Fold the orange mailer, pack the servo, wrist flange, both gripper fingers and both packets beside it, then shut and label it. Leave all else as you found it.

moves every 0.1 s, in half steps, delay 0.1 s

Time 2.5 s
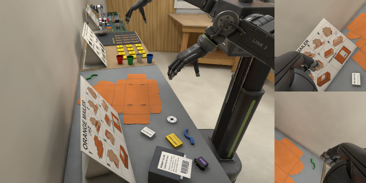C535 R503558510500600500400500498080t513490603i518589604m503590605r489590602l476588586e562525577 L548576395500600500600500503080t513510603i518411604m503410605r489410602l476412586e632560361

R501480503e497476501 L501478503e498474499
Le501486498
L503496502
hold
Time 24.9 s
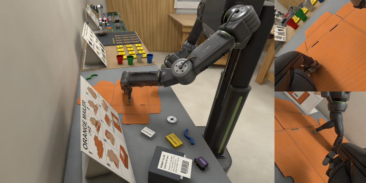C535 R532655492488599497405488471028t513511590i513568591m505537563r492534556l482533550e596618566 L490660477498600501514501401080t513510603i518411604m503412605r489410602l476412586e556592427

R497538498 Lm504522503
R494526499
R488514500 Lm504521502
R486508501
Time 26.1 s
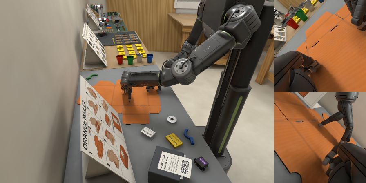C535 R528663491489599496405488471029t513511591i513568591m505537563r492534556l482533550e595618564 L490660477498600501514501401080t513510603i518411604m504412606r489410602l476412586e556592427

R496470500 Lm504518502
R489464498t501499500
R482458499 Lm504518502
R473454498 Lm504517503
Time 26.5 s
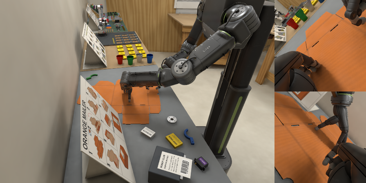C535 R527658491488599496405488471028t513512591i513568591m505537563r492534556l482533550e594618565 L490660477498600501514501401080t513510603i518411604m504412605r489410602l476412586e556592427

R467456501e463490499
R461462502
R456470511
R453476520 Lm504517503
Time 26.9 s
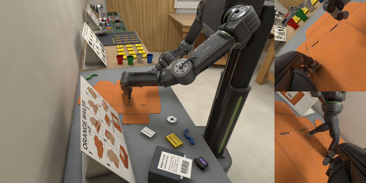C535 R522650491488599496405488471029t513511591i513568591m505537563r492534556l482533550e589616564 L490660477498600501514501401080t513510603i518411604m504411605r489410602l476412586e556592427

R450484528
R451492531 Lm503517503
R451500534
R452506532 Lm503516503
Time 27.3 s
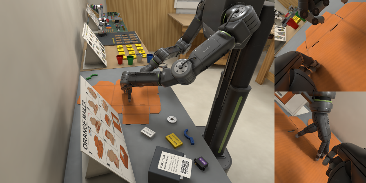C535 R513647496488599496405488471029t513511591i513568591m505537563r492534556l482533550e583614566 L490660477498600501514501401080t513510603i518411604m504411605r489410602l476412586e556592427

R453514527
R454520521
R459526513
R464530506
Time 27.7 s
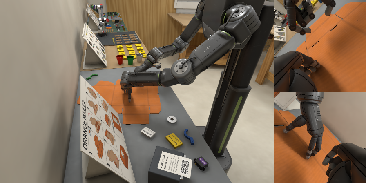C535 R505649501488599496405488471029t513511591i513568591m505537563r492534556l482533550e580612568 L490660477498600501514501401080t513510603i518411604m503411605r489410602l476412586e556592427

R471530501 Lm504515503
R479526499
R487516499
R496508500
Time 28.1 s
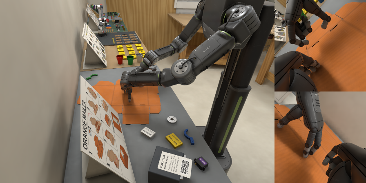C535 R499654502488599496405488471029t513511591i513568591m505537563r492534556l482533550e577611566 L490660477498600501514501401080t513510603i518411604m503411605r489410602l476412586e556592427

hold
hold
hold
R503496499 Lm504514502
R519480500
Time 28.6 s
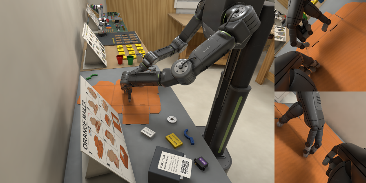C535 R498655502488599496405488471029t513511591i513568591m505537563r492534556l482533550e577611565 L490660477498600501514501401080t513510603i518411604m503411605r489410602l476412586e556592427

R539460501
R556450501e522504530
R564446502 Lm504514504
R563442501 Lt499501500
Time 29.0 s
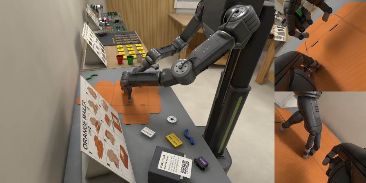C535 R504649502488599496405487471029t513511591i513568591m505537563r492534556l482533550e580612568 L490660477498600501514501401080t513510603i518411604m503411604r489410602l476412586e556592427

R556438501
R538454500
hold
hold
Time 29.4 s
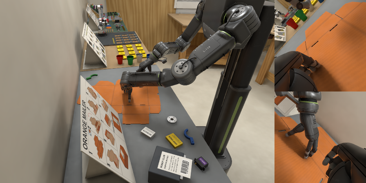C535 R514639502488599496405487471029t513511591i513568591m505537563r492534556l482533550e583612572 L490660477498600501514501401080t512511603i518411604m503410605r489410602l476412586e556592427

hold
R500500500
hold
hold
R500500500
R501500498
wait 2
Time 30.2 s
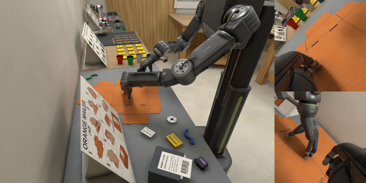C535 R515638502488599496405488471029t513511591i513568591m505537563r492534556l482533550e583612572 L490660477498600501514501401080t512511603i518411604m503410605r489410602l476412586e556592427

hold
R528516484 Lm503515504
R554532469
R573544458
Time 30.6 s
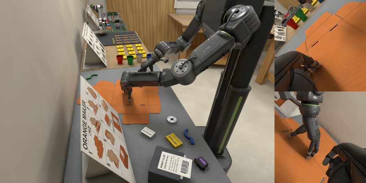C535 R519641499488599496405488471029t513511591i513568591m505537563r492534556l482533550e586614571 L490660477498600501514501401080t512511603i518411604m503411605r489410602l476412586e556592427

R574548456
R566552461
R555558468e535512484
R536562480
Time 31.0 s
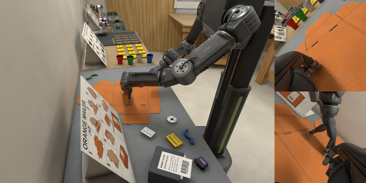C535 R530648493488599496405488471029t513511591i513568591m505537563r492534556l482533550e593617567 L491660477498600501514501401080t512511603i518411604m503410605r489410602l476412586e556592427

R517564492 Lm504515503
R504558498
R496548500
R494536499
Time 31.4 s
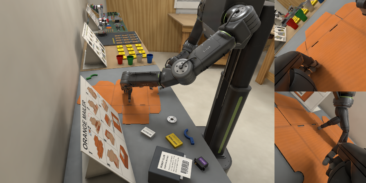C535 R533659491488599496405488471029t513511591i513568591m505537563r492534556l482533550e597618566 L490660477498600501514501401080t512511603i518411604m503410605r489410602l476412586e556592427

R493526500
R490514501
R486506501
R484502500
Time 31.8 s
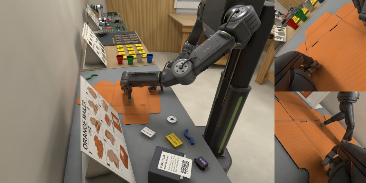C535 R532663491488599496405488471029t513511591i513568591m505537563r492534556l482533550e597618565 L490660477498600501514501401080t512511603i518411604m503410605r489410602l476412586e556592427

R486502501t499501500
R487502502t499502499
Lm505514503
Rt498504499
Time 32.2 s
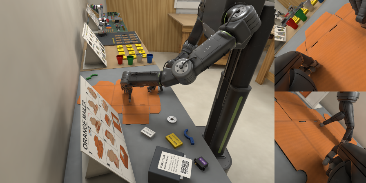C535 R531663491489599496405488471031t514508591i513568591m505537563r492534556l482533550e596618564 L491660477498600501514501401080t512511603i518411604m502410605r489410602l476412586e556592427

hold
Rt497505499 Lm506514503
Rt497506498
R488502500t497507498
R488500500
R486496501t496507498
R486492501t496508497
R486490501t496508496
R486486501t495509495 Lm507514503
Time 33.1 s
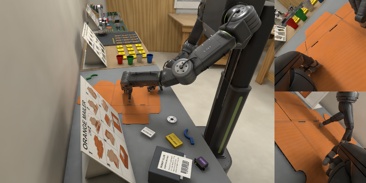C535 R531663491489599496405488471031t515508592i513568591m505537563r492534556l482533550e596618564 L491660477498600500514501401080t512511603i518411604m502410605r489410602l476412586e556592427

R486484501
R486484501t495510494
R486488501t495510494
Lm507515502
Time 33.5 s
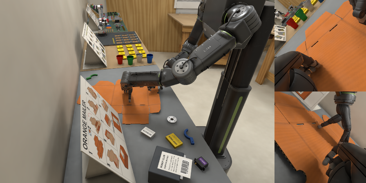C535 R531660491489599496405488471030t514509592i513568591m505537563r492534556l482533550e596618565 L491660476498600500514501401080t512511603i518411604m502410605r489410602l476412586e556592427

Rt494509493
hold
Rt494508493
Rt501497500
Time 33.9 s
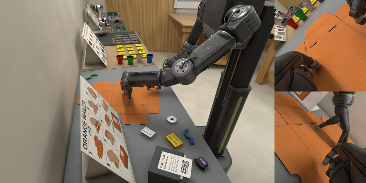C535 R529660491488599496405488471020t510519587i513568591m505537563r492534556l482533550e595618565 L490660477498600500514501401080t512511603i518411604m505411605r489410602l476412586e556592427

Rt503492503
R504496500t504491504i500501500
R507490500t502494502 Lm504512504
R510484499t501496501i500502500 Lm504512504
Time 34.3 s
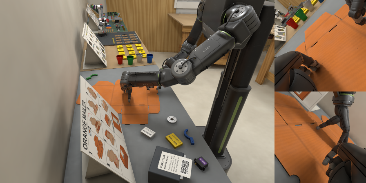C535 R529659491488599496405488471028t513512590i513568591m505537563r492534556l482533550e595618565 L490660477498600501514501401080t512511603i518411604m505411604r489410602l476412586e556592427

R512482500 L512528496m503512504
R513488501t500499500i499500500 L512528496
R509498501i500499500
R506506501t500502500i500498500 Lm503513504
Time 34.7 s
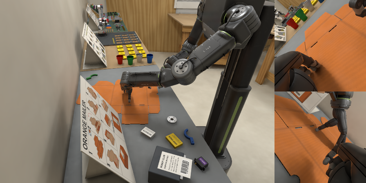C535 R531656491488599496405487471031t513509591i513569591m505537563r492534556l482533550e596618565 L490660476498600501514501401080t512511603i518411604m505410605r489410602l476412586e556592427

R504510500t500505499i501496499m500500498r500500499l500500499 Lm502513504
R504510500t500502500i500498500m501500500r500499500l500499500
Rt500499500i500501500r500499500
Rt500498500m500500501r500500501 Lm502512504
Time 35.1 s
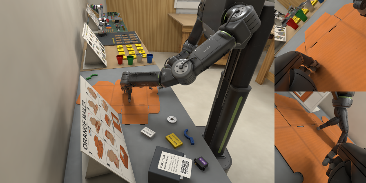C535 R532658491488599496405488471026t513512590i513566591m505537562r492533555l482533550e597618565 L491660476498600501514501401080t512511603i518411604m504410605r489410602l476412586e556592427

Ri500501500r500501500
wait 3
Lm502512503
R497500501
Re492498505 Lm501512503
hold
hold
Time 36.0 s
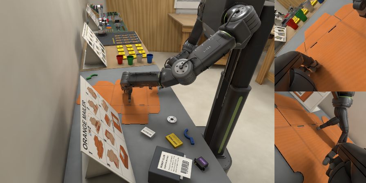C535 R532658491488599496405488471029t513511590i513568591m505537563r492534555l482532550e597618565 L491660476498600501514501401080t512511603i518411604m504411605r489410602l476412586e556592427

hold
R498516499
R497530498 Lm502511504
R495532497
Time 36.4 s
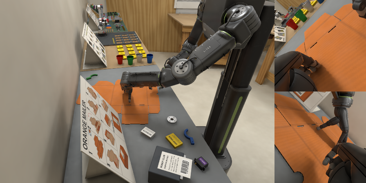C535 R532659491488599496405487471029t513511590i513568591m505537563r492534555l482532550e596618566 L491660477498600501513501401080t512511603i518411604m503411605r489410602l476412586e556592427

R494526499
R488514500
R483506501
R481502500
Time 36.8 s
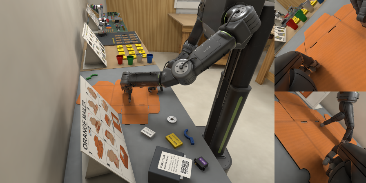C535 R531663490488599496405488471029t513511590i513568591m505537563r492534555l482532550e596618564 L491660476498600501513501401080t512511603i518411604m503410605r489410602l476412586e556592427

R483500501
R485498502497500510500
R486494501495500520500t499503499
R487492502490500531500t498505499 Lm503512503
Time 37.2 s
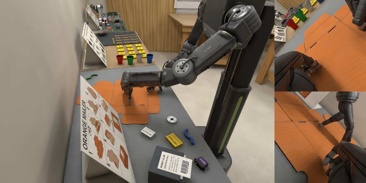C535 R530663490487599496405487471032t515507591i513568591m505537563r492534555l482532550e595618564 L491660476498600501514501401080t512511603i518411604m502410605r489410602l476412586e556592427

R489488503489500538500t497507498
R491486504487500541500
R491484504487500544500t495509497e542502507
R492484502486500546500t495509496e540502503 Lm505511503
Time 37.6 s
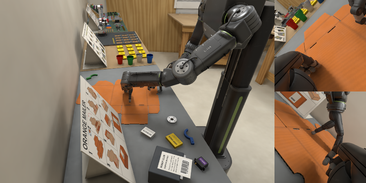C535 R529661490467594490410466473033t516506592i513568591m505537563r492534555l482532550e602619566 L491660476498600501514501401080t512511603i518411604m501410605r489410602l476412586e556592427

R492484502486500546500t495510496
R496486500487498541500t497504497 Lm506512503
R502482501489498533500t501497501
R497480501494500522500t502495502
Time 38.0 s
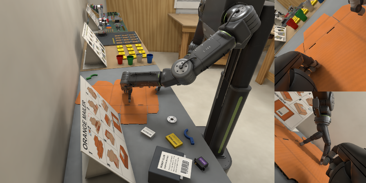C535 R527657490444581483423441476023t511516589i513568591m505537563r492534555l482532550e609619566 L490660476498600501514501401080t512511603i518411604m503410605r489410602l476412586e556592427

R491478499
R484478500500500500500
R482480499502500492500
R488486500
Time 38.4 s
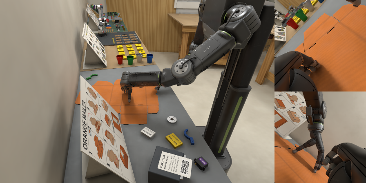C535 R526653490437575481428434478028t513511591i513568591m505537563r492534555l482532550e609619566 L490660476498600501514501401080t512511603i518411604m503410605r489410602l476412586e556592427

R494492499501500494500
hold
hold
hold
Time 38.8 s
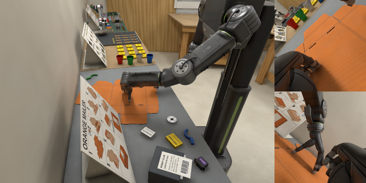C535 R525651490440578482426437477028t513511591i513568591m505537563r492534555l482532550e608619566 L490660476498600501514501401080t512511603i518411604m503410605r489410602l476412586e556592427

R503506502504500486500 L511502497
R507510500508500472500 L508480498487500494500
R511512497512500461500 L498468503485488493500
R516512496514500457500 L485466510487476494500m502507501
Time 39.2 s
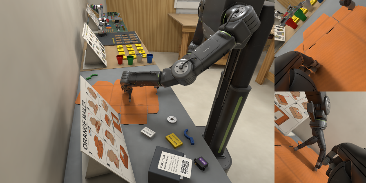C535 R525653491446582483421443476028t513511591i513568591m505537563r492534555l482532550e608619566 L491659476499600499514499401080t512511603i518411604m506415607r489410602l476412586e556592426

R518514497514500457500 L479472515489466495500m498494498
R517514499513498456500 L473482517490462497500m497492498
R515516498513498456500 L471490517489460498500m497491498
R513514498513500459500 L471496517489460498500e482486526
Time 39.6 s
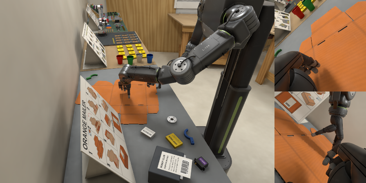C535 R528656490469595491409468473028t513511591i513568591m505537563r492534555l482532550e603619565 L488655478503600492532491406080t512511603i518411604m505416607r489410602l476412586e554589426

R508510498509500473500 L477512514492468498500m499497499e484490530
R505504499504500486500 L487526511492480498500
L494532506490490497500
L500528504489496495500
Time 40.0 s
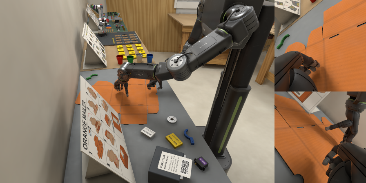C535 R530658490488599496405487471028t513511591i513568591m505537563r492534555l482532550e598619563 L483656480508599488550485415080t512511603i518411604m504411605r489410602l476412586e551587431

L501518503
hold
Lm500497501
hold
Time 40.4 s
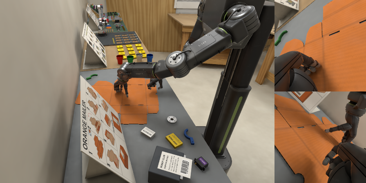C535 R531658490488599496405488471028t513511591i513568591m505537563r492534555l482532550e598619563 L482658481508598484551482416080t512511603i518411604m504413604r489410602l476412586e550587435

Lm499496502
R500502500 Lm499495502
R500512500 L507518497m498494502
R500522500 L508520495m498493502
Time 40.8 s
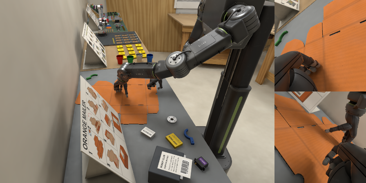C535 R530658490488599496405488471028t513511591i513568591m505537563r492534555l482532550e598619563 L482658481508599485551483416080t512511603i518411604m504413604r489410602l476412586e550587435

R497528501 L508522495494500494500
R496526500 L508526495m498492501
R496520500 Lm498492501
R493514500 Lm498491500
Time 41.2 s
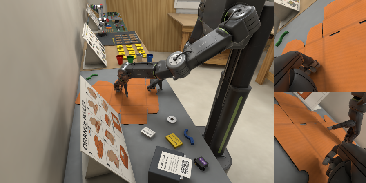C535 R530662490488599496405488471028t513511591i513568591m505537563r492534555l482532550e598619562 L482658481507599486552484416080t512511603i518411604m504413605r489410602l476412586e551587435

R488510500 Lm499491500
R481506500 Lm499490500
R481502500
R481502500 Lm499490500
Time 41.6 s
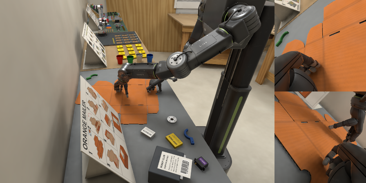C535 R529664490488599496405487471029t513511591i513568591m505537563r492534555l482532550e597619561 L482658481507599486552485416080t512511603i518411604m503413605r489410602l476412586e551588435

R483502501498500508500 Lm499490500
R487500502495500516500t499502499 Lm499489500
R492496502494500522500e518500513
R492494502492500525500t498504499
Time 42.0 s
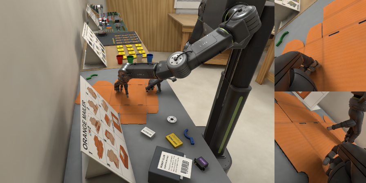C535 R528663490484599495406484471031t514508591i513568591m505537563r492534555l482532550e598619562 L483658481507599486552485416080t512511603i518411604m502409605r489410602l476412586e551588435

R492492502491500527500 Lm500493501
R493490503491500530500t498505498
R493488503491500530500t497505498 Lm501497501
R493486503491500530500 Lm501498501
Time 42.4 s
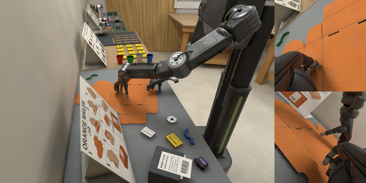C535 R528661490469595490410467472031t514509591i513568591m505537563r492534555l482532550e603619564 L482658481506599486552485416080t512511603i518411604m502406605r489410602l476412586e551588434

R492484502490500531500t497505498 Lm502499501
R491484504490500531500 Lm502500501
R491484504489500533500 Lm502501501
R491484504489500533500e523502500 Lm502502502
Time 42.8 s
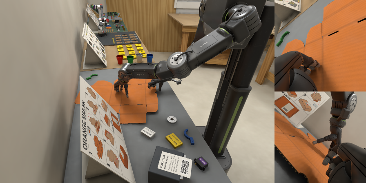C535 R528658490452586485417450475029t513511591i513568591m505537563r492534555l482532550e609620564 L482658481506599486552485416080t512511603i518411604m502405605r489410602l476412586e551588434

R491482504489500533500e512500503 Lm502503502
R491482504491500534500 Lm503504502
R489482503491500534500 Lm503505502
R489480503489500533500t497503499 Lm503506503
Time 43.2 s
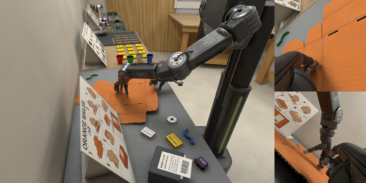C535 R528654490436574481429433479028t513511590i513568591m505537563r492534555l482532550e613620564 L482658481506599486552485416080t512511603i518411604m502406604r489410602l476412586e551588435

R486478503489498533500 Lm503506503
R486476503490498531500 Lm503507503
R485484502493500524500t497503499 Lm504508503
R485494502496500514500 Lm504509504
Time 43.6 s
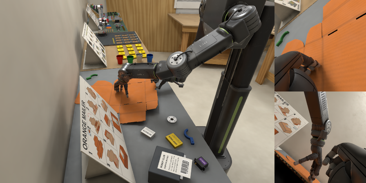C535 R529649490423560476443420483027t513512590i513568591m505537563r492534555l482532550e611619566 L482658481506599486552485416080t512511603i518411604m502406604r489410602l476412586e551588435

R483500501t497501499 Lm504509504
Rt497500500 Lm504510504
hold
Rt499499500 Lm503510504
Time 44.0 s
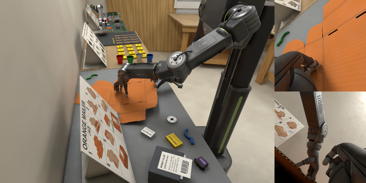C535 R527648490420555476448416484026t511514590i513568591m505537563r492534555l482532550e609619566 L482658481506599486552485416080t512511603i518411604m504408604r489410602l476412586e551588435

R496496500500500504500t500499500 L513526494494502494500
R493494500498502508500 L514528492499502497500
R488494500498502508500t501499500 L512530491503504499500
R484494500497500505500 L511530490504504498500m502510503
